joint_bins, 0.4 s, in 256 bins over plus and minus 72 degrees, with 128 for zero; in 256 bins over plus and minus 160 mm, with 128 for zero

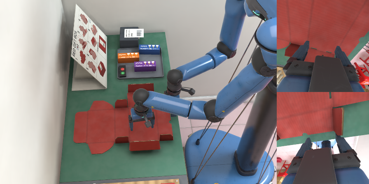R joints -31 -6 103 2 -95 31, 352 -45 34, 0 4 -100, 0 -100 -4, 84. L joints -18 16 80 0 -96 -66, 517 75 61, 1 0 -100, -99 -10 -1, 90. Torso joints 759. Base. Camera 549 1071 1529, -1 -64 -77, -100 5 -3

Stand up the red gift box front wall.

128 128 128 128 128 128 227 127 129 114 128 140 121 245 128 128 128 128
